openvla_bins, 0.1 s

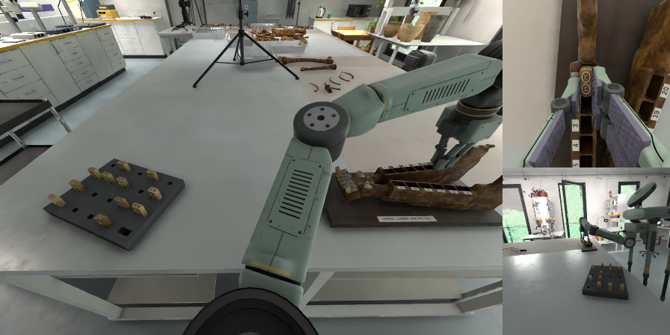R 523 -20 510, 23 69 69, 13 67 -73, 13. Base. Head -1 43. Camera 451, 0 -73 -68

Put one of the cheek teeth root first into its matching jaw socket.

128 128 128 128 127 128 55 128 128 128 128 128
